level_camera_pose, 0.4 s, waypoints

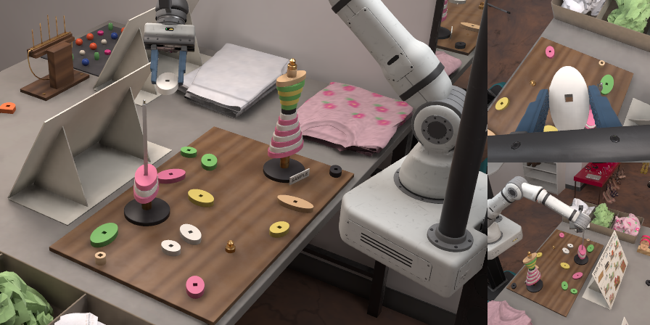R -136 789 1623, -1 71 -70, -100 -1 0, 47. Camera 1144, 2 52 85, 100 -4 0
R466697656499571430400499500047

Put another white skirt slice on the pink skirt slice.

R454701649499571430400500501037
